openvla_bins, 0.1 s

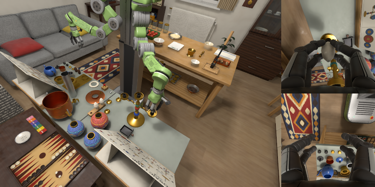R -656 -515 1370, -10 68 72, 86 42 -28, 65, tips 18 -40 146, 18 40 146, -18 40 146, -18 -40 146. L 80 89 810, -9 69 71, -75 43 -51, 10, tips 20 12 145, 18 -14 146, -18 -11 145, -18 14 145. Base. Camera 883, 10 -68 -72

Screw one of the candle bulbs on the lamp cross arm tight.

128 128 128 128 128 128 132 128 128 128 128 128 128 128 128 128 128 128 128 128 127 128 128 128 128 0 129 130 128 128 126 129 128 126 129 128 130 128 128 128 128
